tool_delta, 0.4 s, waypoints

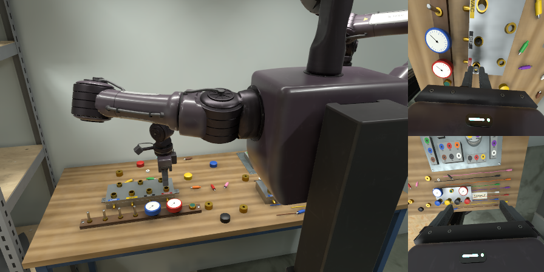R 492 329 1013, 0 100 0, 98 0 21, 110. L -140 594 875, 0 100 0, -21 0 98, 14. Base. Camera 673, 0 42 91, 100 -1 0

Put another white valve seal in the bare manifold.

R500500500 L498502500500500500495 B500500500
